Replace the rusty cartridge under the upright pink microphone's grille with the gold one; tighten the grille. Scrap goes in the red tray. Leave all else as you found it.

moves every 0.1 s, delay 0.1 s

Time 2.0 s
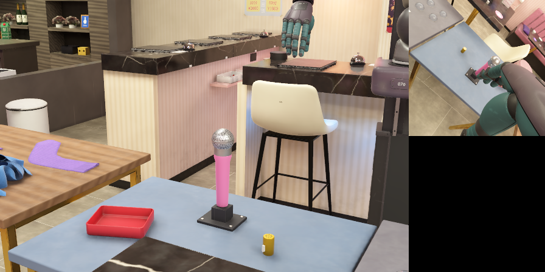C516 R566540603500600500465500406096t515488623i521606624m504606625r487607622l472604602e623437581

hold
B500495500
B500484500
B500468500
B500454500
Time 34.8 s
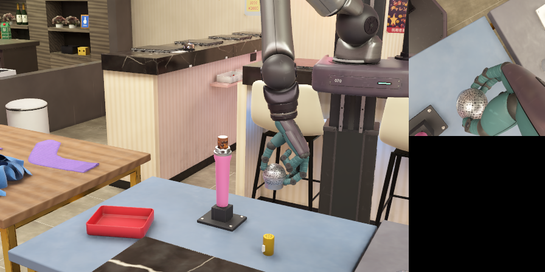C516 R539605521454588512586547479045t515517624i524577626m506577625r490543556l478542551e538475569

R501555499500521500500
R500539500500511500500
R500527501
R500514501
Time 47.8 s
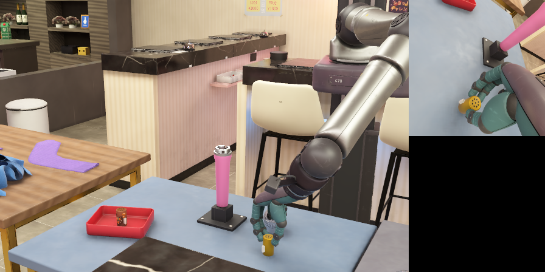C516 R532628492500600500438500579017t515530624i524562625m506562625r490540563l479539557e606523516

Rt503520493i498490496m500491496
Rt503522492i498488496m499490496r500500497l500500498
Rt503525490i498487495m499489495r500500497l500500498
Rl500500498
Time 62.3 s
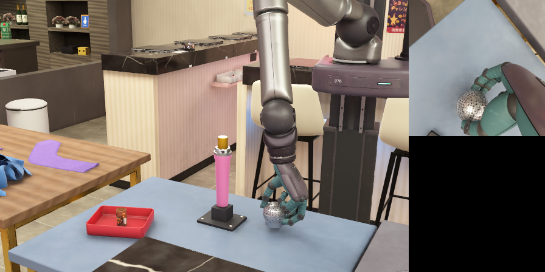C516 R540625520456588517582547467045t515514624i523573625m506574625r490541558l479540553e536490559

R498435504500481500500
R495429505500477500500
R492427506500473500500t500518497r500502499l500501499
R489427507501471500500
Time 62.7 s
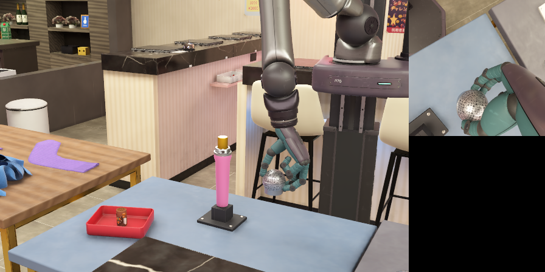C516 R539603521454588506587547486045t515513624i523573625m506574625r490542556l478541552e538476570

R485428509501470500500
R480430511501470500500e510473543
R471434514500470500500
R462441517500471500500
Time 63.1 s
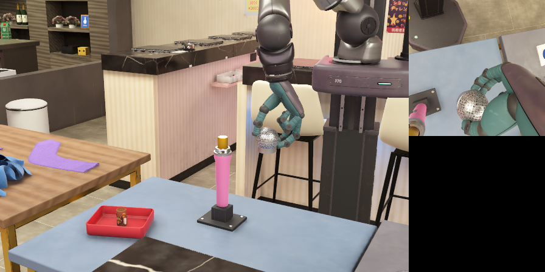C516 R533578523454588490586547518045t515513624i523573625m506574625r490543556l478542551e542464585

R454457519500474500500
R450476520501478500500
R453500519501482500500
R460517516501485500500
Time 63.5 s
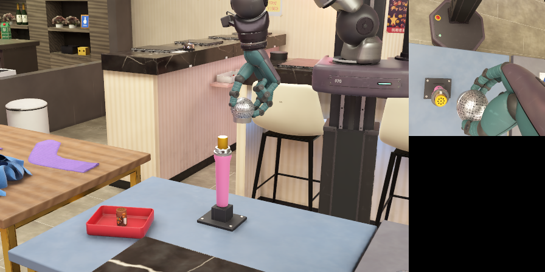C516 R518564529460588476577547544045t514513624i523573625m506574625r490543556l478542551e543460597

R474525511500490501500
R487524506500494501500
R497515502
hold
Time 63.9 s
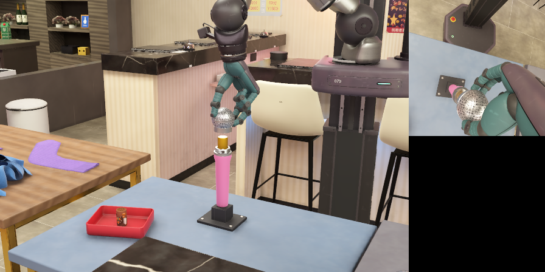C516 R509572533463588472571547553045t514513624i523573625m506574625r490543556l478542551e537466599

hold
hold
hold
R500501502
R500504504
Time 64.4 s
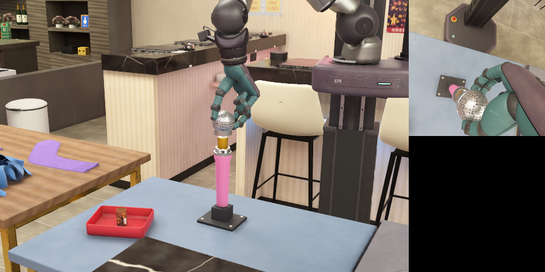C516 R509573533462588472571547553045t514513624i523573625m506574625r490543556l478542551e537467598

R500509504
R501513503
R501515501
R501516500
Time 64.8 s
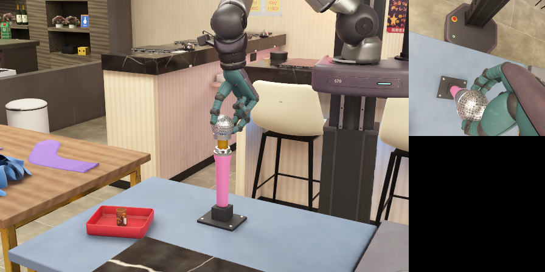C516 R509576534462588472571547553045t514513624i523573625m506574625r490543556l478542551e536468598

R501514501
R501511501
R502508501
R502505501
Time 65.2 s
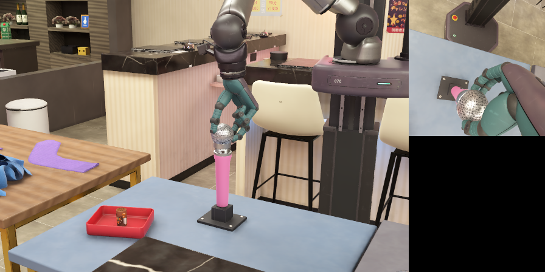C516 R509581533462588472571547553045t514513624i523573625m506574625r490543556l478542551e534470597

hold
hold
hold
hold
R501500500500504500500
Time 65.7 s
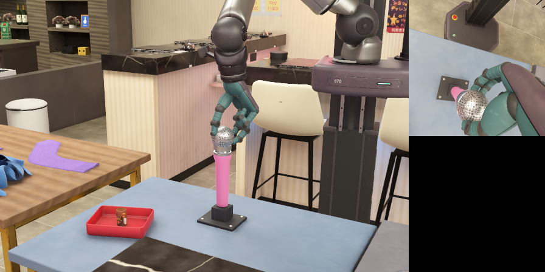C516 R509583533462588472571547553045t514513624i523573625m506573625r490543556l478542551e533471596

R501501500500509500500
R502501499500520500500
R503500498500532500500e501499495
R504500496500548500500
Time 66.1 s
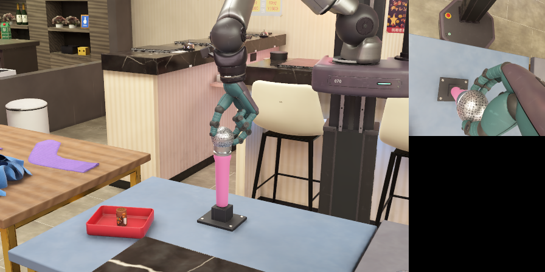C516 R509583533459588478578547542045t514513624i523573625m506573625r490543556l478542551e533471596

R504500494499560500500
R503500493499568500500
R501500493500570500500
R499500493500570500500
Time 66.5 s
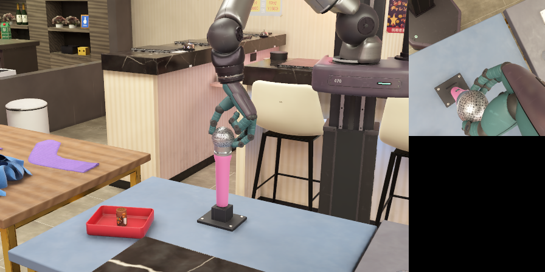C516 R510583532454588510586547481045t514513624i523572625m506573625r490543556l478542551e535469592

R498500493500570500500
R497500495500570500500
R495499496500571500500t503519498i499492499m500491497
R494500497500571501500
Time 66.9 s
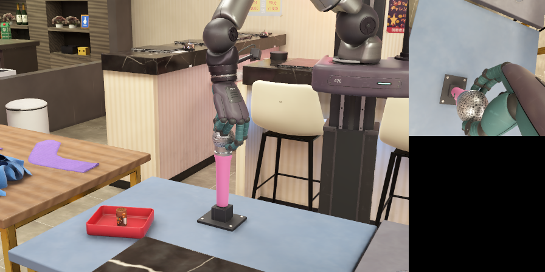C516 R509583531477588541544547423045t514513624i523572625m506573625r490543556l478542551e540466586

R493500498500571501500
R493500500500570501500
R493499502500570500500
R494500504500570500500
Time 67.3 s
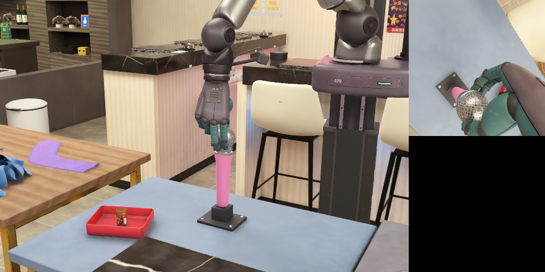C516 R508583530516588545471547417045t514512624i523572625m506573625r490543556l478542551e546462578

R494500505500570500500
R496500506500571501500e525495472
R497500507500571501500e526497471
R498500508500571500500
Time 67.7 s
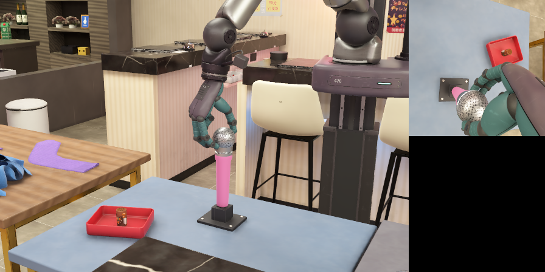C516 R507583531544588518418547466045t514512624i523572625m506573625r490543556l478542551e554459568

R500500508500570500500
R501500509500570500500
R503500508501570500500
R505500508500570499500
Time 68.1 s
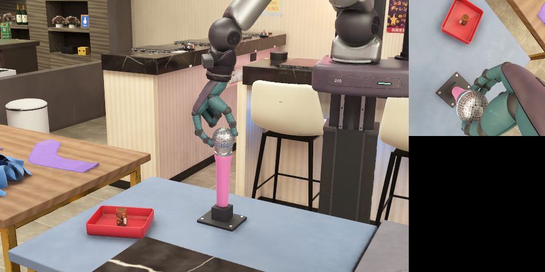C516 R507583532542588479421547539045t514512624i523572625m506573625r490543556l478542551e563459558

R506500507500570499500
R507500506500571499500
R508500504500571500500
R508500502500571500500
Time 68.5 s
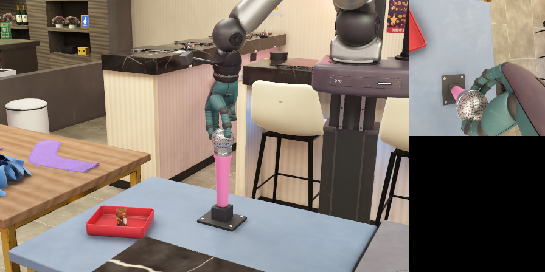C516 R507583533512588454477547585045t514513624i523572625m506573625r490543556l478542551e571462549

R508500501500570500500
R508500500500570499500
R507500498500569499500
R506500497499563499500
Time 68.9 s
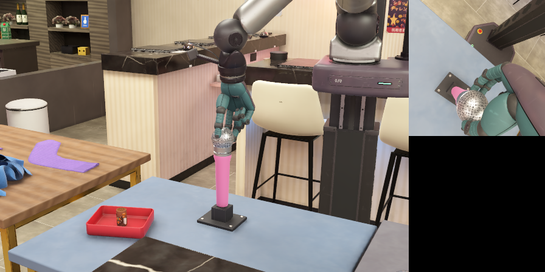C516 R509583533474588461548547574045t514513624i523572625m506573625r490543556l478542551e577467542

R505500497499555500500
R504500498500542500500
R502500498500530500500
R501500499500517500500
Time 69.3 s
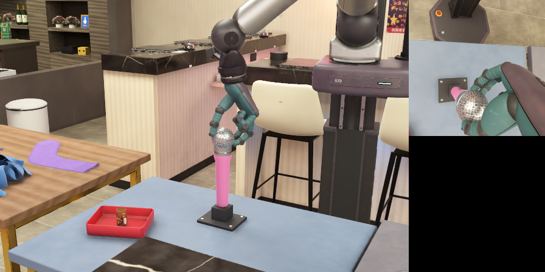C516 R510583533456588484583547531045t514513624i523572625m506573625r490543556l478542551e579470538

hold
hold
hold
R501499501500499500500t502515499i499494499m500494499
R501499501500497500500t501505500i500498500m500498500
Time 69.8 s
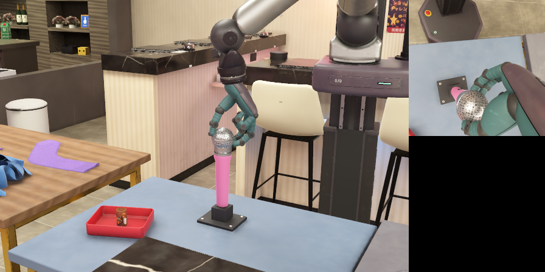C516 R510583533454588488585547522045t514513624i523572625m506573625r490543556l478542551e579471537

R501499500500494500500t500499500i500501500m500501500
R501499500500490500500t500497500i500503500m500503500
R500499502500479500500t499495500i500505500m500505500
R498499504500467500500t500495500i500510500m500509500r500498504l500499504
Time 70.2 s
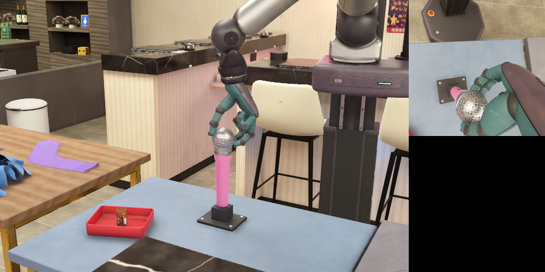C516 R510583532455588486584547528049t515510625i523574626m506575625r490543556l478542551e579471537

R496499505500451500500t500499500i500508500m500507500r500499504l500499503
R494499505500439500500t500503500i500504500m500504500r500498507l501498505
R493499504500432500500t500504500r500499504l500500503
R493500503500430500500r500500503l500501503
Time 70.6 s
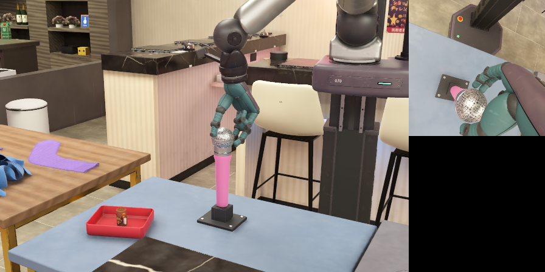C516 R509583533468588465559547565060t515508625i523583626m506583625r490541560l478540554e578468540

R493500501500429500500r500500502l500500502
R493500499500429500500r500500502l500500502
R493499498500429500500r500500502
R494499497500429500500r500500502l501500501
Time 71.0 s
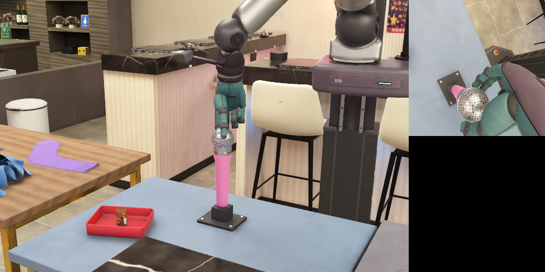C516 R508583533505588453490547588057t515510625i523583626m506583625r490541564l478540558e574464546

R495499495500429500500r500499501
R497499494500429500500
R498499493500429501500l500499501
R499499493500429501500
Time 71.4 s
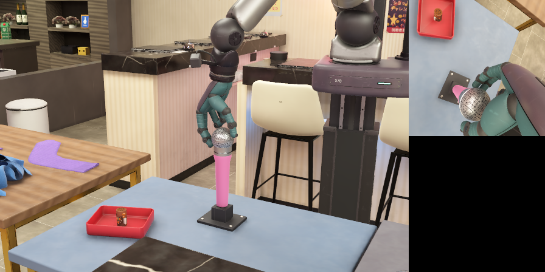C516 R507583532539588473428548550057t515510625i523583626m506583625r490540566l479540559e567460554

R501499493500429501500
R503500494500429500500
R505499494500429500500
R506499495499429500500
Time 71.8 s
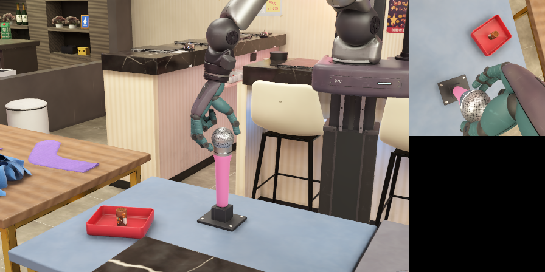C516 R508583530546588512414547479057t515510625i523583626m506583625r490540566l478539560e558459564

R507499497499429500500
R508500499499430500500e472508532
R508500500500430500500
R508499501500429500500
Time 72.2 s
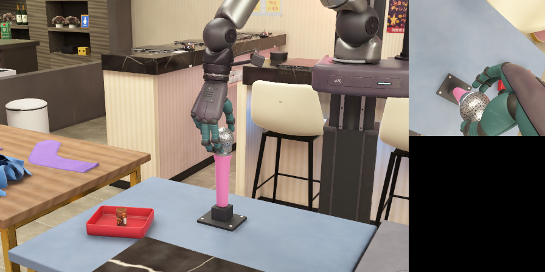C516 R509583530521588542460547421057t515510625i523583626m506583625r490540566l478539560e549461574

R508499503500429500500
R508499504499429500500
R507500506499429500500
R506500507500429499500
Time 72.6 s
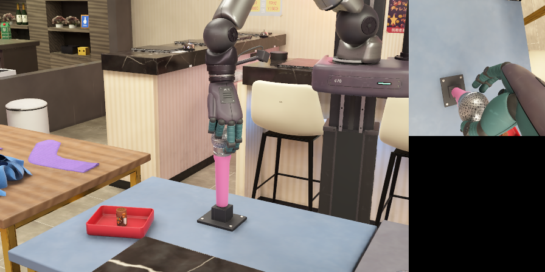C516 R510583530482588544533547418057t515510625i523583626m506583625r490540566l478539560e542464583

R504500508500429500500
R503500508500429500500
R501499508500429500500
R500500508500429500500
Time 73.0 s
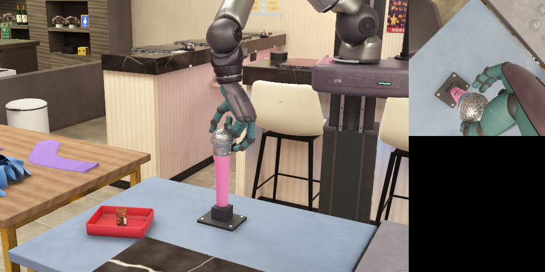C516 R510583532455588515583547471058t515510625i523583626m506583625r490540566l478539560e537468590

R497500508500430500500e489510516
R497500507500431500500e490510516
R496499506501436500500e492509514
R496499504501444500500
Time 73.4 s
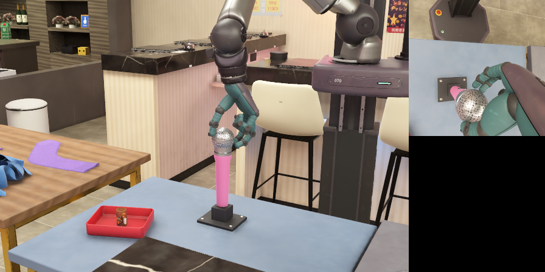C516 R509583533459588476577547543057t515510625i523583626m506583625r490540566l478539560e533471595

R497499503500458500500
R498500502500470500500
R499499501500483500500
R500499501
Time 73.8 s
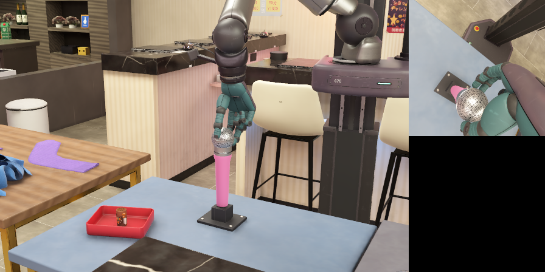C516 R509583533478588458542547578057t515510625i523583626m506583625r490540566l478539560e532473599

hold
hold
R502499501500502500500t500505500i500495500m500495500
R502499501500503500500
R502499501500503500500i500495500m500495500
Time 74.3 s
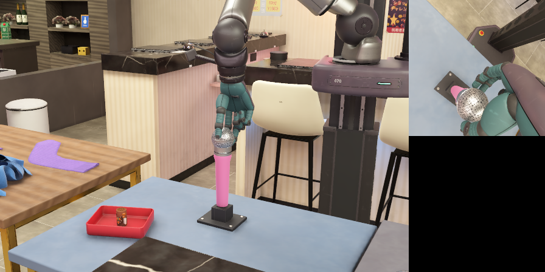C516 R509583533481588457536547581055t515511625i523582626m506582625r490540566l478539560e532473599

R501500501500503501500t500504500i500495500m500495500
R501500500500503501500t500499500i500499500m500495500
R502500500500505500500m500495500
R502499500500512500500t501505499i500497499m500499499
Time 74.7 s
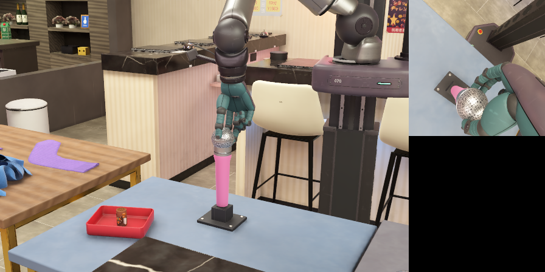C516 R509583533479588458539547579048t515513625i524577626m506576626r490540566l478539560e532473599

R503499500500521500500t501513499i500494499m500497499r500501498l501500498
R504499499499535500500t502519497i499491499m500494498r500500497e501498495
R505499497499548500500t502519497i499491499m500492498r500500497l501500497e502498492
R505500496499560500500i499489499m499491498r500500497e504496490
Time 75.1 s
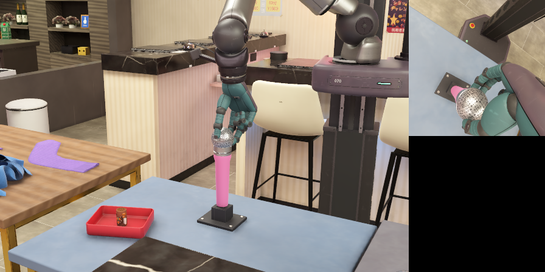C516 R509583533470588464556547569045t514515624i524576625m507575625r490540564l479539558e532472597

R504500495500567500500i499489498r500500497l501500497e506495486
R503500494500572500500t503518497i499490498r500500497
R501499494500573500500t503519497m500492498r500500497l500500498
R500499494499573500500r500501497l500500498
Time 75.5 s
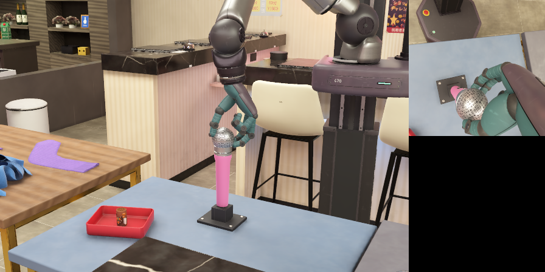C516 R509584532453588494588547511045t514515624i524575625m506574625r490540561l479539555e534470593

R498499494499573500500
R497499495499573500500r500501498l500501498
R496499496500573500500
R495499497500573500500
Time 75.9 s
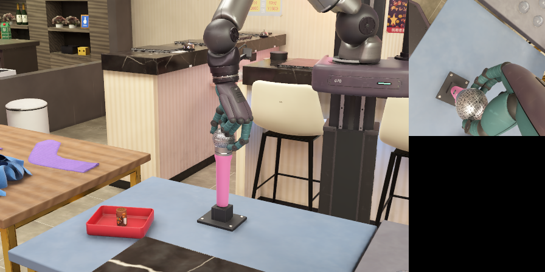C516 R509584531466588532564547439045t514515624i524575625m506574625r491541558l479540553e538467587

R494499499500573501500r499501499l500501499
R494499500500573501500
R494500502500573501500
R495500503499574500500r500502499l500501499
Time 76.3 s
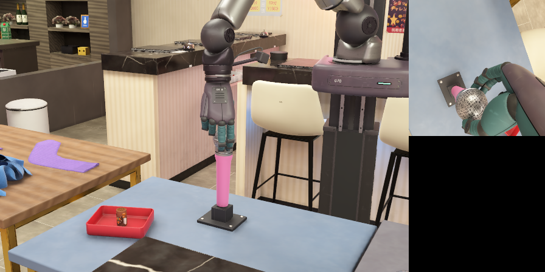C516 R508584531503588547494547412045t514515624i524575625m506574625r490542556l478541551e544462580

R495499505500574500500
R496499506500573500500
R497500507500573500500
R499499507500573500500
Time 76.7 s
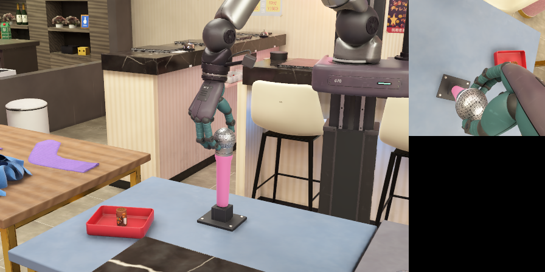C516 R507584532538588527428547448045t514515624i524575625m506574625r490543556l478542550e553459570

R501499507500573500500e528501468
R502499507501573500500e527504469
R503500507501573500500
R505500507500573499500
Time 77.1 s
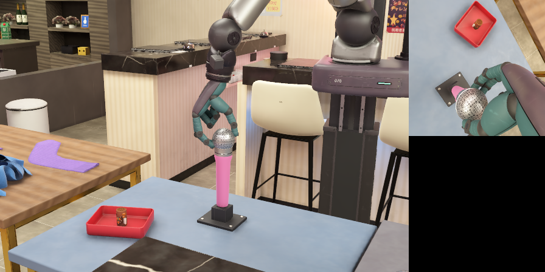C516 R507584532545588488414547522045t514515624i524575625m506574625r490543556l478542550e563459559

R506500506500573500500
R507499505500573500500
R507499503500573500500
R507499501500573499500
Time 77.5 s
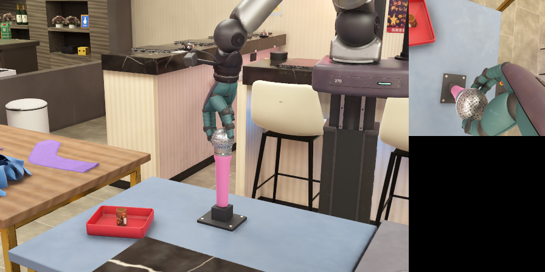C516 R508584533519588458462547580045t514515624i524575625m506574625r490543556l478542550e572462549

R507499500499573499500
R507500499499574500500
R507499498499572500500
R506499497500566500500
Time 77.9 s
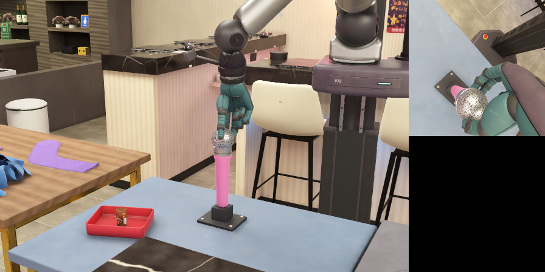C516 R509584533480588458538547580045t514515624i524575625m506574625r490543556l478542550e577467542

R504499497500557499500
R502499498500544500500
R501499499499531500500
R502499500499518500500t504519497i498490498
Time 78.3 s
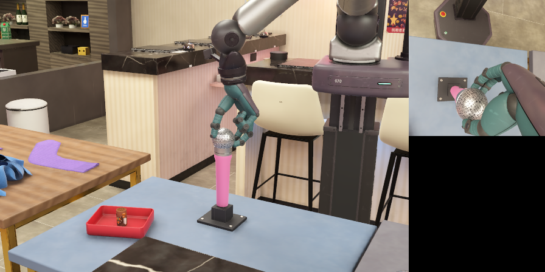C516 R509584532457588482581547535045t514515624i524575625m506574625r490543556l478542550e579471537

hold
hold
hold
R500499501
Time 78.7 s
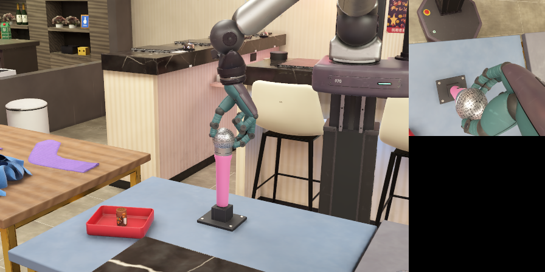C516 R510584532455588488586547522045t516515624i523576625m506574625r490543556l478542550e579472537

hold
R500499501500498500500t501510499i499495499m500496499
R500499502500494500500t499500500i500499500m500499500
R500499503500485500500t500498500i500502500m500502500
R499499504500472500500t500496500i500504500m500504500
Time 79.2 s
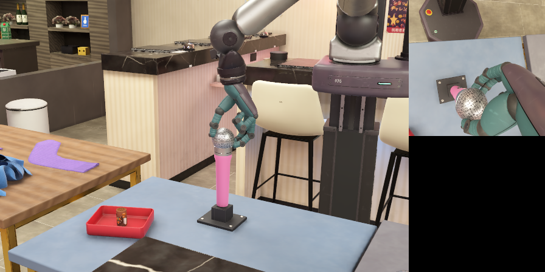C516 R509584532455588486584547525047t516514625i523576625m506575626r490543556l478542550e579471537

R498499505500457500500t500495500i500506500m500509500r500499502l500499501
R497499505500442500500r500496504l501498505
R495500505500433500500t499499500m500504500r500499505l500499504
R494499504500428500500t499501500r500499503l501499506
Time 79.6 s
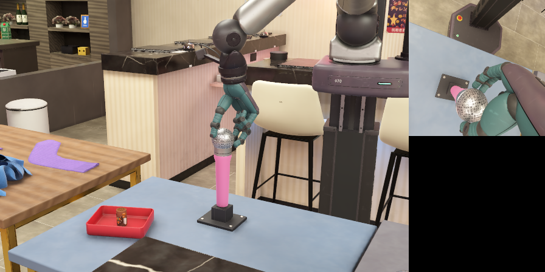C516 R509584533468588465560547565059t516509625i523582625m506583626r490541559l478540553e578469539

R493500503501427500500r500501504
R493499502500426501500t500501500l501499504
R494500500500426500500r500501503
R494499498500426500500r500500502
